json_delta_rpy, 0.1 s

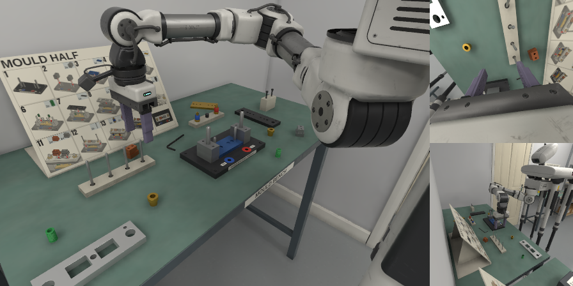R 634 149 130, 0 -3 -100, 100 5 0, 65. Base. Camera 138 403 418, 60 -62 -51, -70 -71 4

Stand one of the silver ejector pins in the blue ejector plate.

{"arm": {"position": {"x": 6.1, "y": 22.7, "z": -1.9}, "rotation": {"roll": 0.2, "pitch": 0.1, "yaw": 0.0}}}
